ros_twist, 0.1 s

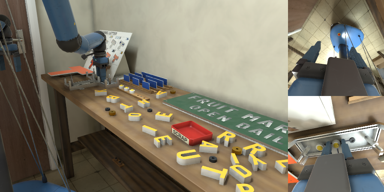R 521 -117 20, 0 0 -100, -50 -87 0, 34. L 230 231 107, 0 0 -100, 10 -100 0, 94. Base. Camera -595 -892 360, 86 40 -32, 41 -91 -1

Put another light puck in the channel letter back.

right_twist: {linear: {x: 0.003, y: 0.001, z: 0.078}, angular: {x: 0.00, y: 0.00, z: 0.00}}
right_gripper: {position: 0.034}
left_twist: {linear: {x: 0.000, y: 0.000, z: 0.000}, angular: {x: 0.00, y: 0.00, z: 0.00}}
left_gripper: {position: 0.094}
cmd_vel: {linear: {x: 0.000, y: 0.000}, angular: {z: 0.00}}
